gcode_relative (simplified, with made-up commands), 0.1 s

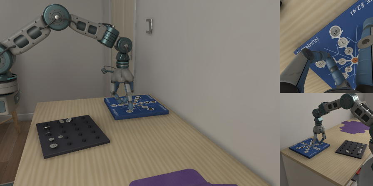R 632 -151 66, -1 0 -100, 100 8 -1, 1, tips 0 -9 157, 109 0 150, 0 11 158, -99 0 155. Base. Camera 321 -1077 403, 38 88 -29, 92 -39 3

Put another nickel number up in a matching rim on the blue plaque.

G91 G1 X17.5 Y15.2 Z-0.4 A0.0 B0.0 C0.0 S0.5
